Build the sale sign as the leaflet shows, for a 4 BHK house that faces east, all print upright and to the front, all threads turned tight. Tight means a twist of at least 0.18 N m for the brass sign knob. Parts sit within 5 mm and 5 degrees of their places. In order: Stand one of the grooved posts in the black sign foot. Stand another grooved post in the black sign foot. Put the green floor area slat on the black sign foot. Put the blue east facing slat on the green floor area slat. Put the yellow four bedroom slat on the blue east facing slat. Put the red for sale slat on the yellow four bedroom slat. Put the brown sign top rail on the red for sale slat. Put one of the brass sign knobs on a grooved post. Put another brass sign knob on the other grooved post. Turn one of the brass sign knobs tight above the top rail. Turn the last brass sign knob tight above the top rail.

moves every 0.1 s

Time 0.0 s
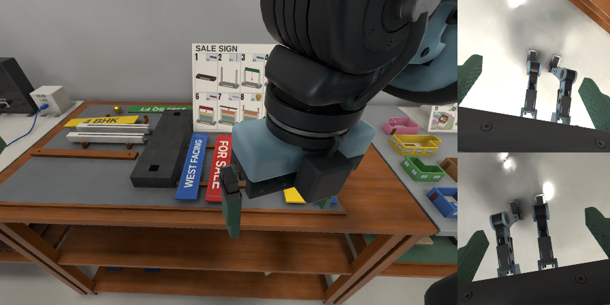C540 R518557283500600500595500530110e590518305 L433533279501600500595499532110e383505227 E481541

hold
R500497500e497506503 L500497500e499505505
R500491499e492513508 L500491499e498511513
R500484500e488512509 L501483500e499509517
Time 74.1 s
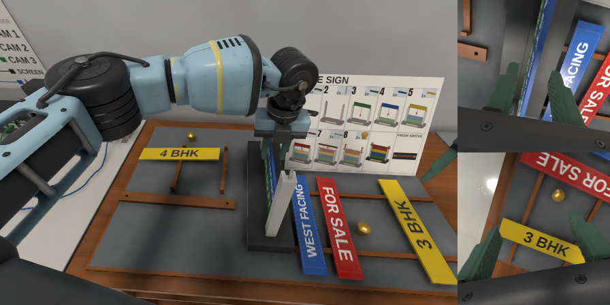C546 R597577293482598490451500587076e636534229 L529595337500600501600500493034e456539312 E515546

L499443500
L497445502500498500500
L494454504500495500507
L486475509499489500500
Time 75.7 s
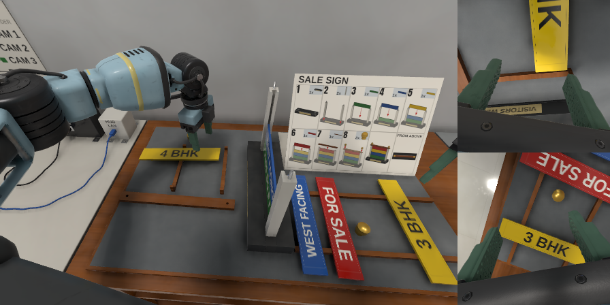C546 R597577293482598490451500587076e636534229 L480612366506600499533499594071e422549313 E515546

L470528518499478499500
L479520512500485499500
L488512507501491500500
L495505503500496500500
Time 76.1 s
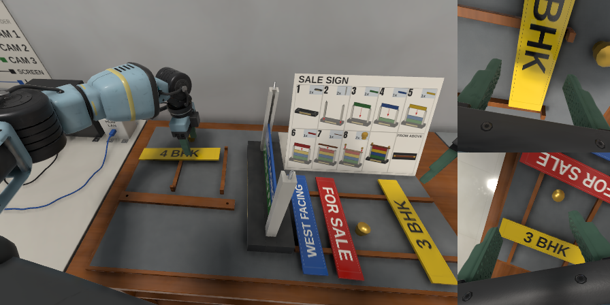C546 R597577293482598490451500587076e636534229 L470622372508600500509499600071e420553312 E515546

hold
hold
hold
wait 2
L501500500
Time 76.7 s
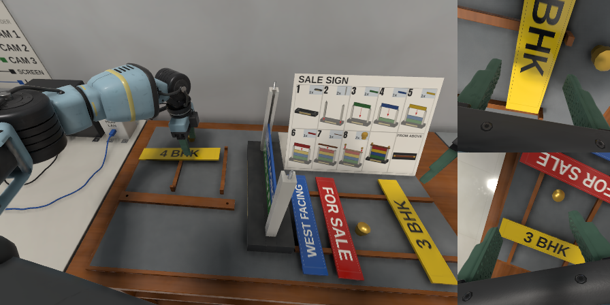C546 R597577293482598490451500587076e636534229 L470622372508600500508500600071e420554312 E515546

hold
hold
hold
L500506501
L500513501
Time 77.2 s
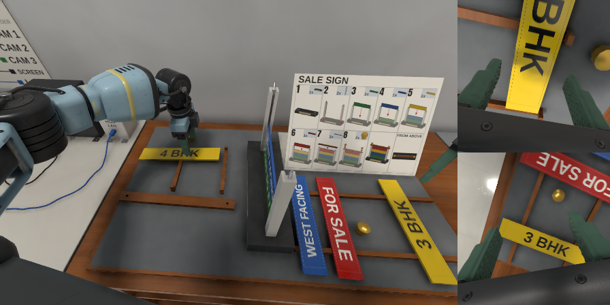C546 R597577293482598490451500587076e636534229 L470623372508600500508500600071e420554312 E515546

L500521500
L499525501
L500522500
L500515500501499500500
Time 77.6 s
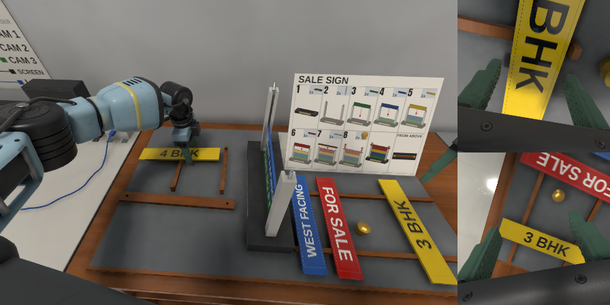C546 R597577293482598490451500587076e636534229 L470632373508600499508500600071e423559312 E515546

L500507500
L500503500500500500500
hold
L500500500500500500460
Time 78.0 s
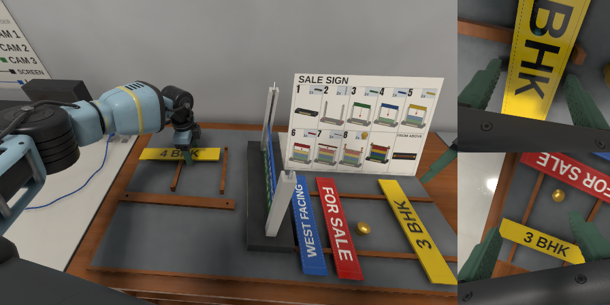C546 R597577293482598490451500587076e636534229 L470634373508600500508499600071e423560312 E515546

L500499500500500500460
L499499500500500500460
L500500500500500500460
L500500500500500500490
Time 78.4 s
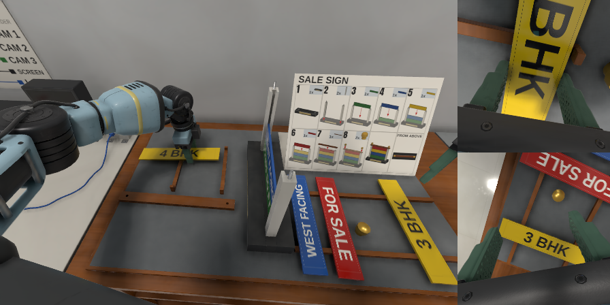C546 R597577293482598490451500587076e636534229 L470634373508600500508499600054e423560312 E515546

L500500500500500500490
L500500500500500500490
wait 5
R494498502501498500500 L500491500
R487494505502496501491 L500481500
R475488511504494502500e493492514 L502471498501502499500
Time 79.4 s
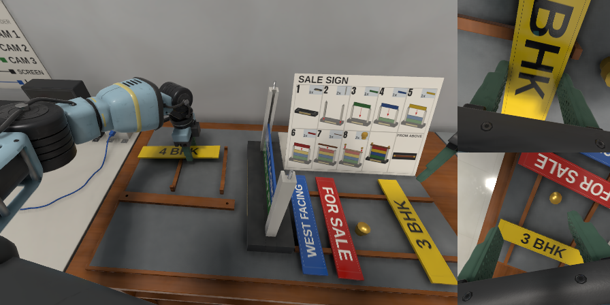C546 R594576294482598490448499585067e635534230 L470630373508600500508499600054e422558312 E515546

R464483515505491503491e489488521 L505465494503506497500
R454479519507489504500 L510464488506511492500
R448476521508487504491 L515465481509517488500
R446476522508487504500 L520462473511523485500
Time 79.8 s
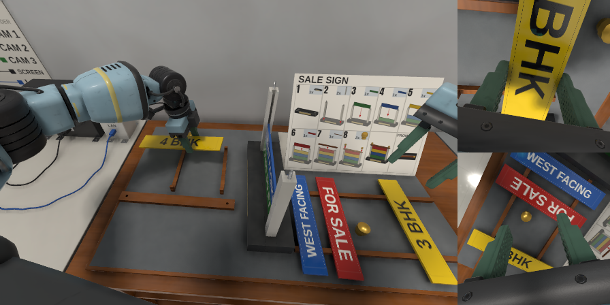C546 R575567302478597497435488575049e629529241 L474615367519598507523489597054e410552309 E515546

R446476522508487505491 L525456469513527483500e463490485
R445476522509486505500 L527454466514528481500e466492484
R446475522509486504500 L527453465514528481500e470496484
R446475523508487504500 L526453465514529481500e476499486
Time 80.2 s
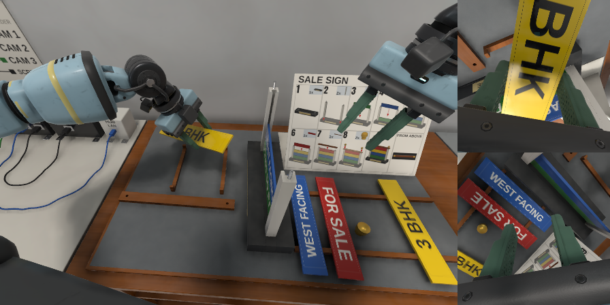C546 R552557312472596504423475558040e617524255 L485596353548587513552460575054e395549303 E515546

R446475522508487505500 L526453464514529481500e481501488
R445475522509486505500 L526452464515529480500e486502490
R447476521509487505500 L526452463515529480500
R451478520508488504500 L525451462514529481500
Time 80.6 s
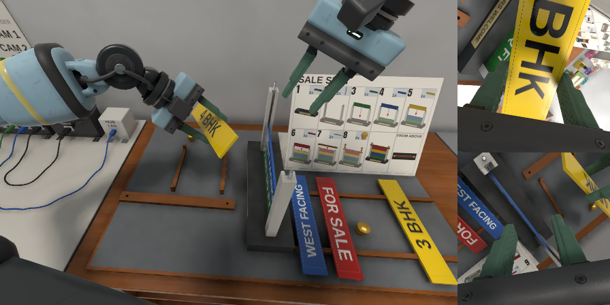C546 R529546322464593509415464538040e600520266 L496575338574567504561430537054e389549299 E515546

R458481517507490503500 L524453462514528481500
R469486512505493503500 L522455465514526482500
R481491508503495502500 L519460468512524484500
R492496504 L515470476509518488500
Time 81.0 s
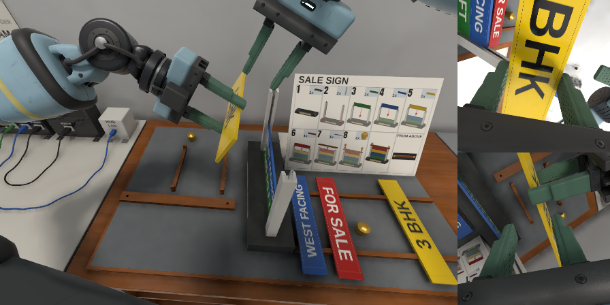C546 R515540327460591510412458525040e588517271 L505556322586548484548412499054e392553300 E515546

L510480484506512492500e508502505
L505490492503506496500e504499503
hold
L500500500
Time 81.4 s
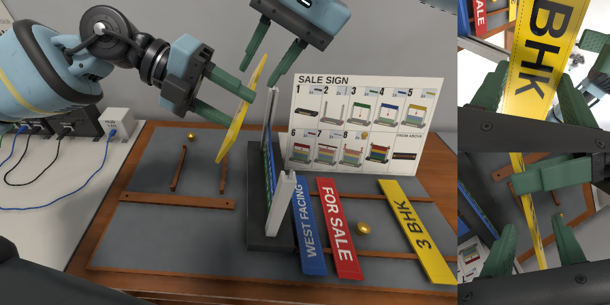C546 R514539327460591511412458524040e587517271 L508551318587542477541409489054e394553301 E515546

hold
hold
R500500500
hold
hold
L499500500
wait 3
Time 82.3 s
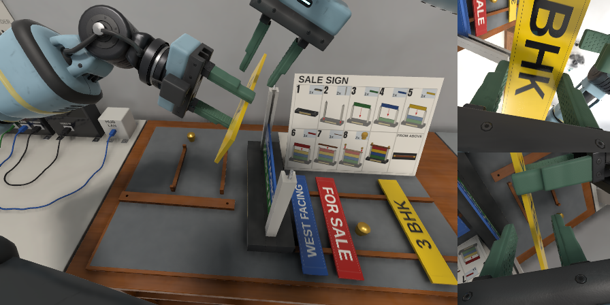C546 R514539327460591511412458524040e587517271 L508551318587542477541409489054e393553301 E515546

R500503500
R499506500500501501500
R498511501
R496514501500501501500
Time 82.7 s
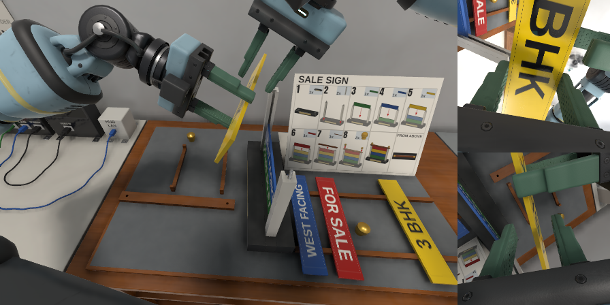C546 R513543328459590511413457525040e588519272 L508551318587542477541409489054e393553301 E515546

R493517502500500501500
R492518502
R493515501
R496509501
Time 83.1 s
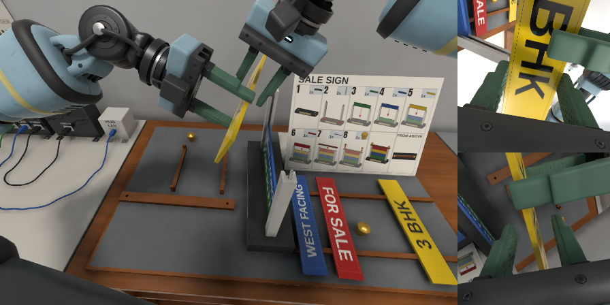C546 R510549328458590511413457525040e588522273 L508551318587542477541409489054e393553301 E515546

L500500500
R499501500
R500500500500500500460
hold
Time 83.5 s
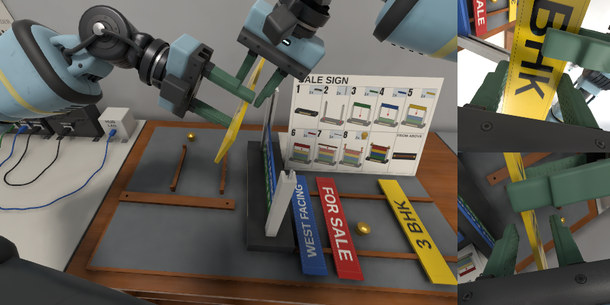C546 R510550329458590511413457525029e588523273 L508551318587542477541409489054e393553301 E515546

hold
hold
hold
hold
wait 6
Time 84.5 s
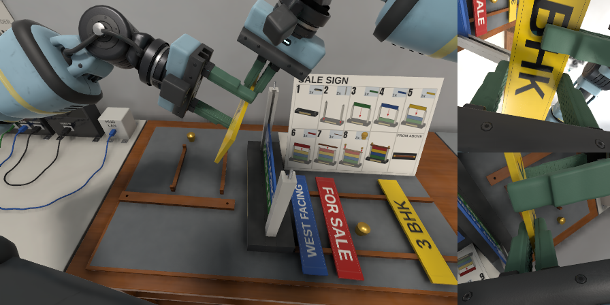C546 R510550329458590511413457525005e588523273 L508551318588542477541409489054e393553301 E515546

L500500500500500500522
hold
hold
hold
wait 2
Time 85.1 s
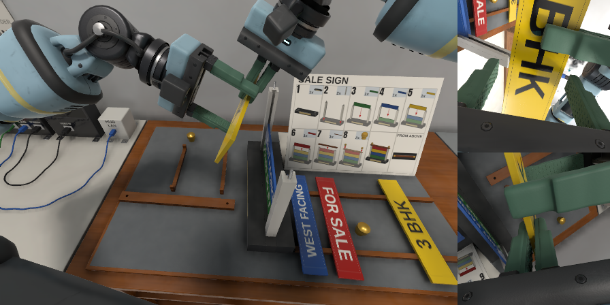C546 R510550329458590511413457525005e588523273 L508551318588542477541409489076e393553301 E515546

R500499500 L497499501
R501498499 L491496502
R501496499 L481492505
R502494499 L471488507501500502500
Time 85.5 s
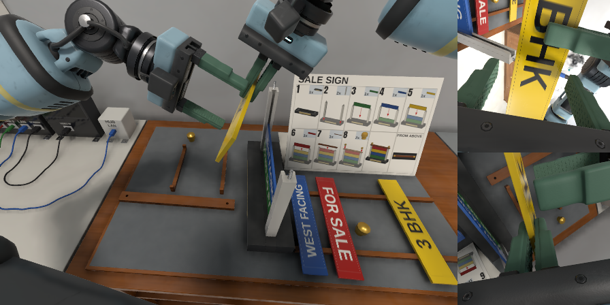C546 R511549328458590511413457525005e588522273 L502548319587543477541410489076e391552300 E515546

R505495501500499498500 L465491508503500507500
R511498504499498494500 L465498508506499513500
R521503509498494487500 L464507507509498520500
R533508515497490479500 L459513507512497528500e492475494
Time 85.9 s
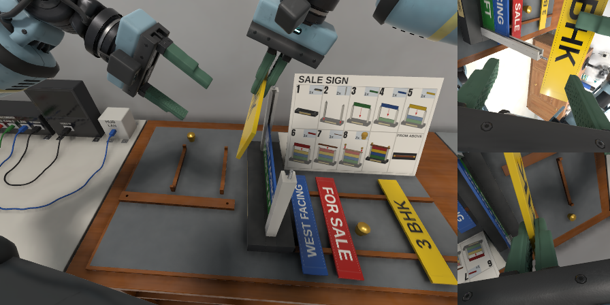C546 R517549331470595507407469520005e585520273 L486549322575564484561423481076e385547296 E515546

R536510516497489476500 L454515507514497532500e493475494
R533509514497490477500 L451514508515497534500e495478495
R525510511498493483500 L451513508516496534500e497481496
R513512506499496491500 L452512508515496533500
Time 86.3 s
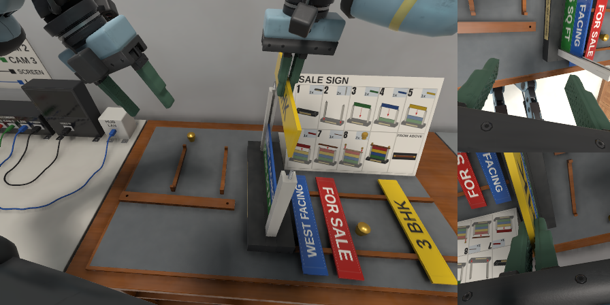C546 R530553336497600500400497508005e575517275 L465555326536593506590467473076e383537293 E515546

R505511502500498496500 L458509507513497529500
R502507501 L467507506510498523500
L478505504507499516500
L489503501504500508500
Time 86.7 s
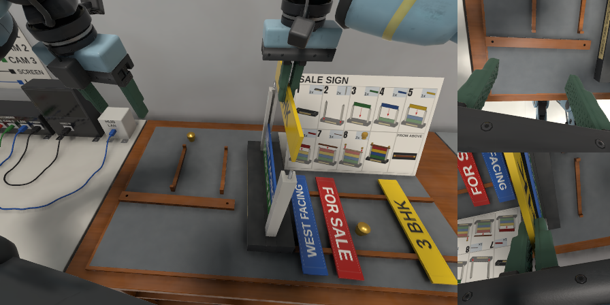C546 R530556337499600501400499507005e574518275 L452557328507598519596498473076e382534293 E515546

L497501500501500503500
L499500500
hold
hold
R500501500
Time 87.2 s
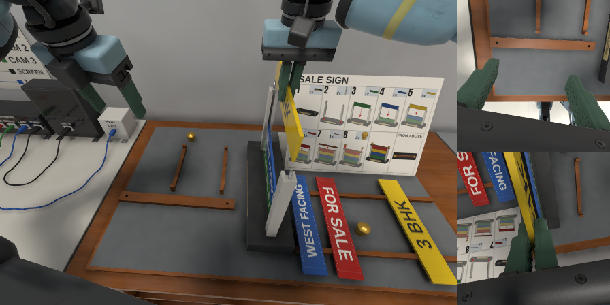C546 R530556337499600501400499507005e574518275 L452557328506598519596500473076e383534293 E515546

R500502500
R500503500
R499504500
R499504500
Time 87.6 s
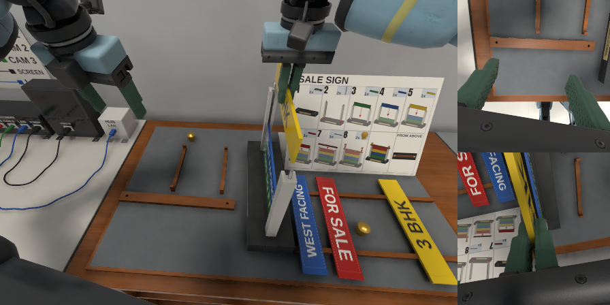C546 R530557337499600501400499507005e575519276 L452557328506598519596499473076e383534293 E515546

R500503500
R500503500
R500504499
R500507499
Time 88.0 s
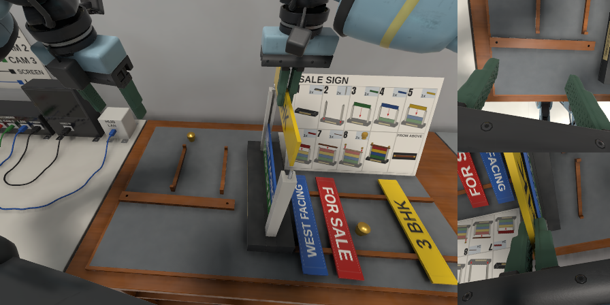C546 R530559337499600501400499507005e575520276 L452557328506598519596499473076e383534293 E515546

R500510500
R500512500
R500512500
R500512500
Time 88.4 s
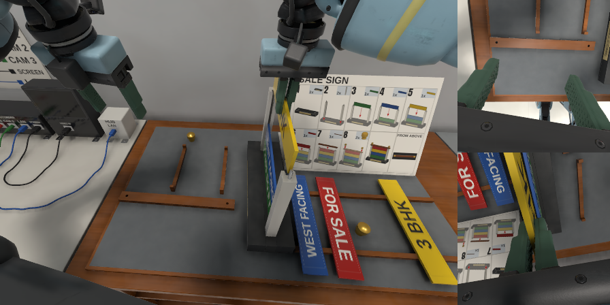C546 R530564336500600501400499507005e577522276 L452557328506598519596499473076e383534293 E515546

R500511500
R500508500
R500505500
hold
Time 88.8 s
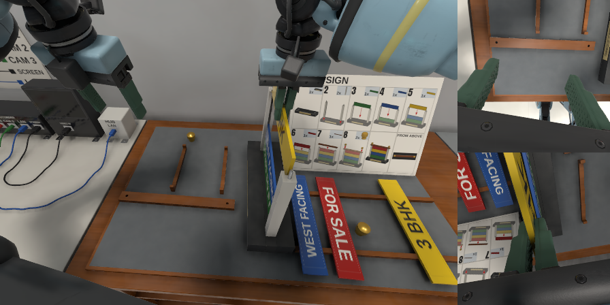C546 R530567337499600501400499507005e577524276 L452557328506598519596499473076e383534293 E515546

hold
hold
R500506500
R500514500
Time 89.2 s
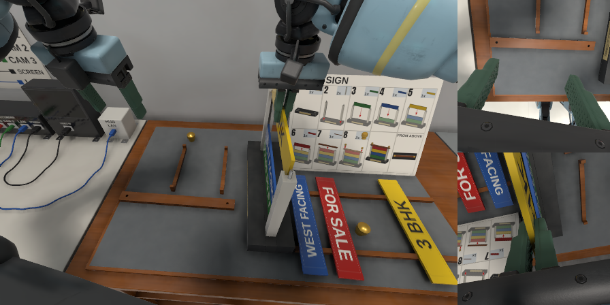C546 R530569337500600501400499507005e578524277 L452557328506598519596499473076e383534293 E515546

R500526500
R500536500
R500539500
R500535500e503515502
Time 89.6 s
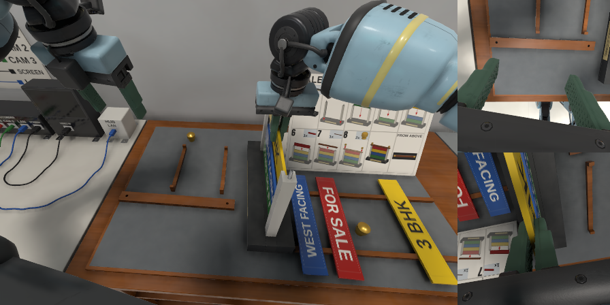C546 R530584337500600500400500507005e580531277 L452557328506598519596499473076e382534293 E515546

R500527500e502511501
R500520500e501509501
R500511500e500505501
R500506500499500500529
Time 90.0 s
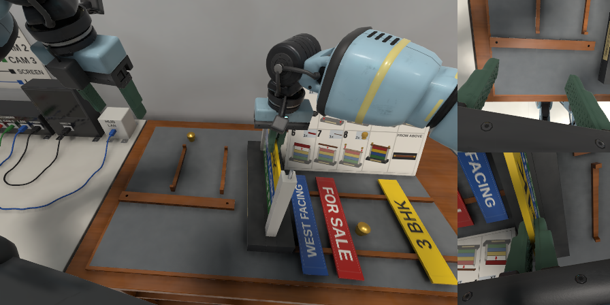C546 R530592337500600500400500508005e580535278 L452557328506598519596499473076e383534293 E515546

R500502500
hold
hold
hold
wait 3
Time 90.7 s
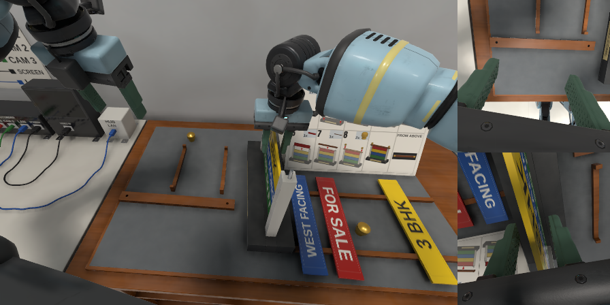C546 R530592337500600500400500508034e580536278 L452557328506598519596499473076e383534293 E515546

R500494500
R500485500
R500471500
R501460500
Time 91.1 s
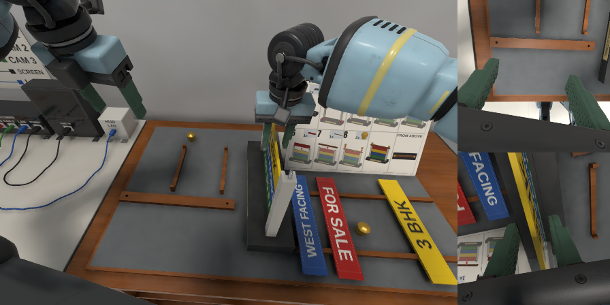C546 R530585337499600500400500508034e580532278 L452557328506598519596499473076e383534293 E515546

R503455500
R506459498500501500508
R513479496
R522503493500501500510
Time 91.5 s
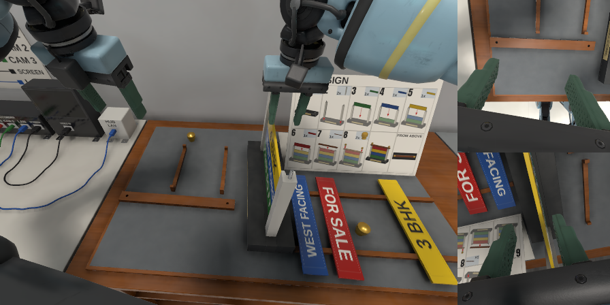C546 R533570336499600500400499508042e581525276 L452557328506598519596499473076e383534293 E515546

R530527491
R535541490500501500510
R537548489
R537548488500501500510 L500500500
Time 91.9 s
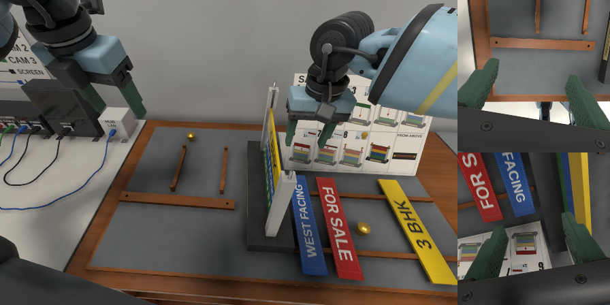C546 R548585332500600500400500510062e596532272 L452557328506598519596499473076e382534293 E515546

R537548488
R537548488
R537548488499501500500e525520484
R536547488e522518484
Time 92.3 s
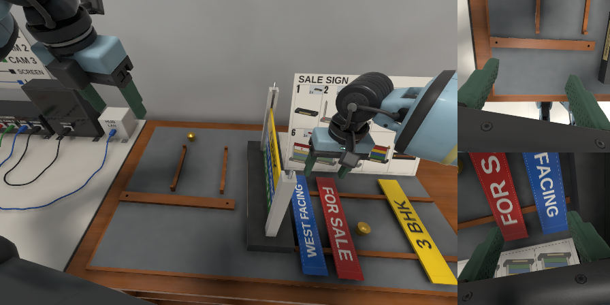C546 R564606326500600500401500511072e609542265 L452557328506598519596499473076e382534293 E515546

R531541490
R525534492
R516521495
R509511497
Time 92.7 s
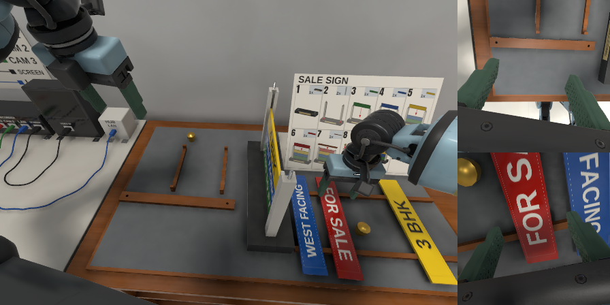C546 R575621323500600500401500512072e615549260 L452557328506598519596499473076e382534293 E515546

R504504499
hold
hold
R500507500
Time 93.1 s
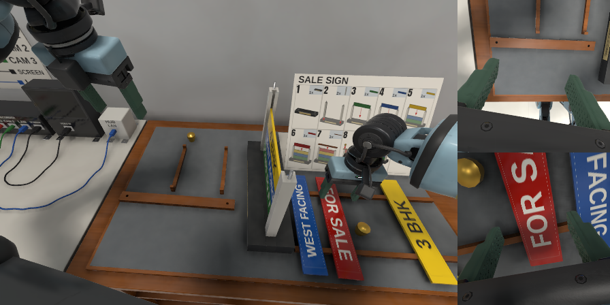C546 R576622323500600500401500512072e615549259 L452557328506598519596499473076e383534293 E515546

R499515501
R499522500500501499500
R500525500
R500522500501500500500
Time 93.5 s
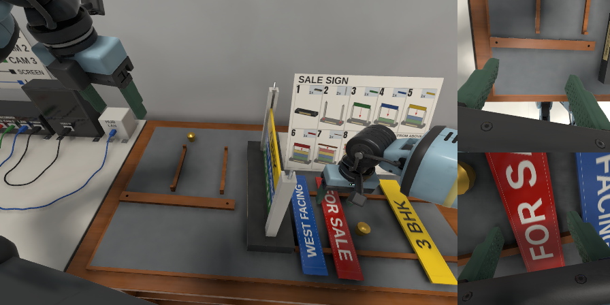C546 R576631323501600500401501513072e614554260 L452557328506598519596499473076e383534293 E515546

R500514500
R500507500
hold
hold
